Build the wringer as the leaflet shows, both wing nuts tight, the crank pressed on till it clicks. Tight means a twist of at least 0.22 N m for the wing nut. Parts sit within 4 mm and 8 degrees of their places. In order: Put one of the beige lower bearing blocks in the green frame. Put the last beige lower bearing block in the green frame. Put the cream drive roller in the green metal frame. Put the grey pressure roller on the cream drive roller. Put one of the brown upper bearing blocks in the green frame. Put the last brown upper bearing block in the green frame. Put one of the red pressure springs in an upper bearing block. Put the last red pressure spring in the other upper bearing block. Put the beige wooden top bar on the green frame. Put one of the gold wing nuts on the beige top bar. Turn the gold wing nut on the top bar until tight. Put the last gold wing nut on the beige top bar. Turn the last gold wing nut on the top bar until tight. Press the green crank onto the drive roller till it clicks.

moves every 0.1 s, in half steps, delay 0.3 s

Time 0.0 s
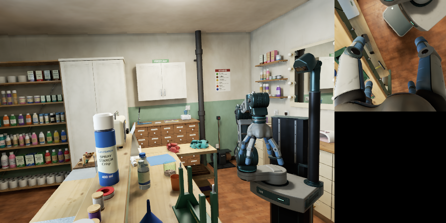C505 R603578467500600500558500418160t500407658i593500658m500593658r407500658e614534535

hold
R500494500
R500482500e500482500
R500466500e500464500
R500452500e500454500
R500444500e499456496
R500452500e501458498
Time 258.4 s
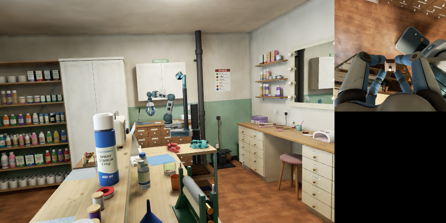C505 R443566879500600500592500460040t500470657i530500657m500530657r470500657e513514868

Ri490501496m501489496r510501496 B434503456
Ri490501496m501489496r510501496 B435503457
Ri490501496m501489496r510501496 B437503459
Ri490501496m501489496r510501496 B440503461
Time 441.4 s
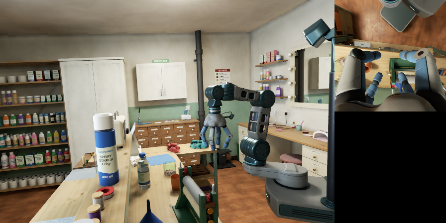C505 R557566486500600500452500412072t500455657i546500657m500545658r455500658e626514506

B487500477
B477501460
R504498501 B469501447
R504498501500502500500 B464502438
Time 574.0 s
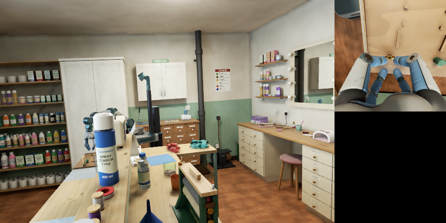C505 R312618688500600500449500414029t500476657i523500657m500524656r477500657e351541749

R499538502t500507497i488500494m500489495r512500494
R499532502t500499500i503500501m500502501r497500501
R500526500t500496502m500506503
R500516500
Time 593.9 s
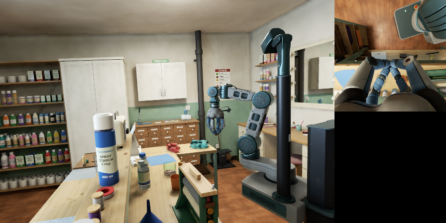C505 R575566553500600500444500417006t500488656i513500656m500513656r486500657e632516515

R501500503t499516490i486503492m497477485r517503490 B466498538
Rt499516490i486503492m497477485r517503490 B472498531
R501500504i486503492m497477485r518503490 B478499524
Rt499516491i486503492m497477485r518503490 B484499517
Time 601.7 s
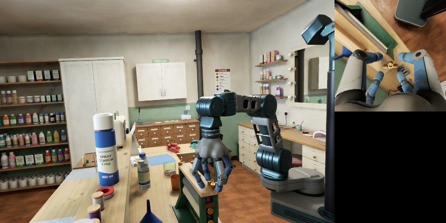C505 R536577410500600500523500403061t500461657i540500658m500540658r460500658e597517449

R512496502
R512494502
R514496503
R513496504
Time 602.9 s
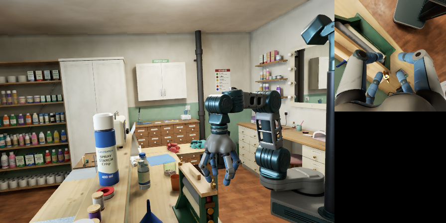C505 R546576417499600500521500402060t500461657i540500658m500540658r457500658e606514457

R482500452500502500500r504500499
R459502465500502500500r501500500
R450502492500502500500r498500501
R452502518500504500500r496500502
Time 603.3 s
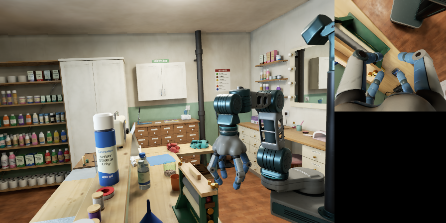C505 R551576409500600500519500402060t500461657i540500658m500540658r464500656e608514454

R466502537r493500502
R487500551r492500502
R513500551499504502500r492500502
R535500539
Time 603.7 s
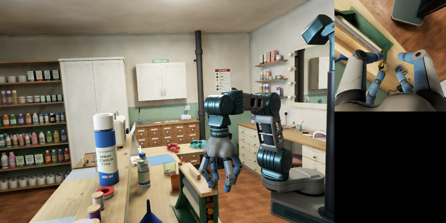C505 R542576408500600500517500402060t500461657i540500658m500540658r467500656e601516449

R548500514500504500500
R551500487501504498500
R537500464r505500499
R516500451501502498500r507500498
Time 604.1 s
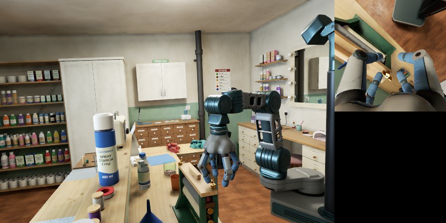C505 R545576417499600500515500401060t500461657i540500658m500540658r455500659e605514456

R490500448500502500500r508500498
R466502457500502500500r504500499
R454502480500502500500
R449502506
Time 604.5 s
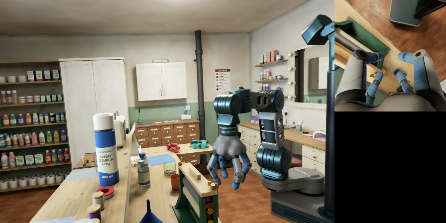C505 R551576410500600500513500401060t500461657i540500658m500540658r460500657e608514455

R460502531499502502500r495500501
R478500547499504502500r493500502
R504500550r492500502
R530500544500504500500
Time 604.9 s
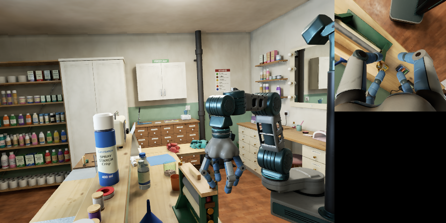C505 R542576407500600500512500401060t500461657i540500658m500540658r467500656e601516449

R546500522r498500501
R551500498501504498500r501500500
R541500472r504500500
R526500454501502498500r506500499
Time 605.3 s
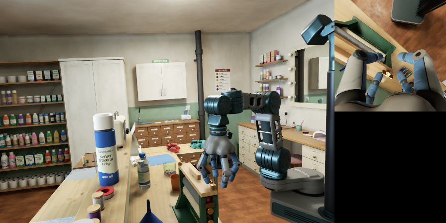C505 R544576416499600500509500400060t500461657i540500658m500540658r456500658e604515454

R501500448500502500500r508500499
R476500452r505500499
R456502473500502500500r502500499
R448502497r499500500
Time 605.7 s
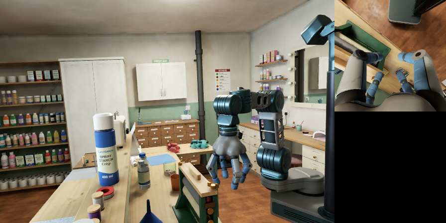C505 R551576410500600500506500400060t500461657i540500658m500540658r459500658e609514455

R455502521500502500500r496500501
R470502540r494500501
R496500551497504501500r492500502e515492526
R519500551r493500502e533486534
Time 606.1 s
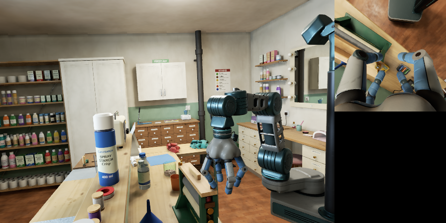C505 R543576406500600501505501400060t500461657i540500658m500540658r467500656e602516448

R540500530500504500500r496500501
R551500506
R546500482503504499500r502500499
R534500461r505500499
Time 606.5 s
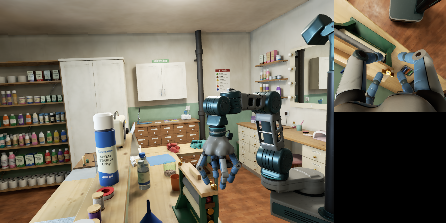C505 R543577415500600499503499400060t500461657i540500658m500540658r457500658e604515453

R510500451500502500500r507500499
R485500444498500499500r508500499
R463500460500502500500
R449502487500502500500r501500500
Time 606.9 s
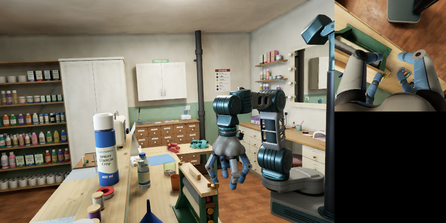C505 R551577411500600501500501400060t500461657i540500658m500540658r456500658e609513454

R453502514r498500500
R465502537497502501500r495500501
R478500533499500502500r493500502
R487500521500496500500r492500502
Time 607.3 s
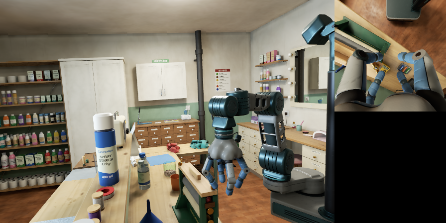C505 R544577405500600501498501400060t500461657i540500658m500540658r466500656e603515447

R487502506500484500500r494500501
R482504503500472500500
R483504501500468500500r499500500
R485504499500472500500r502500500
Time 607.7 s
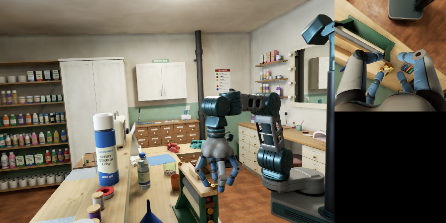C505 R540577410500600500501500400060t500461657i540500658m500540658r460500658e601516449

R490502499500482500500
hold
hold
hold
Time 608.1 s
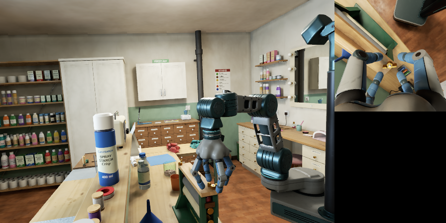C505 R536578410500600500522500402060t500461657i540500658m500540658r459500658e597517449

R500500500500492500500t500508500i491500500m500491500r509500500
R500500500500486500500t500512500i488500500m500488500r512500500
R500500500500488500500t500512500i487500500m500488500r513500500
Rt500512500i487500500m500487500r513500500
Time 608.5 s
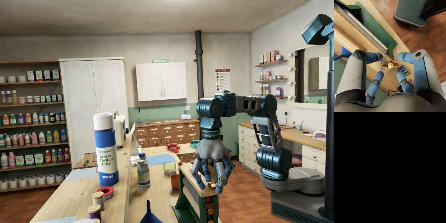C505 R536578410500600500524500403059t500461657i540500658m500539658r461500658e597517448

Rt500502499i496500499m500496499r504500499
Rt500509496i487500494m500486494r513500494
Rt500502499i496500498m500496498r504500498
Rt500509497i487500495m500487495r513500495
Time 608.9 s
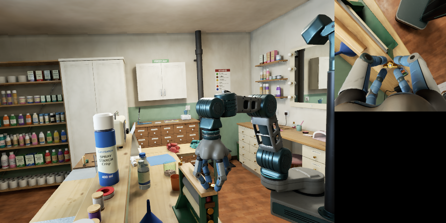C505 R536578410500600500530500405029t500476658i524500658m500525658r476500658e596517448

Rt500513494i481500490m500481490r519500490
R500498500500502500500t500516492i477500487m500478487r523500487
R500498500499508502500t500509496i482500490m500485492r516500491
R500498500499518502500t500507496i483500490m500487492
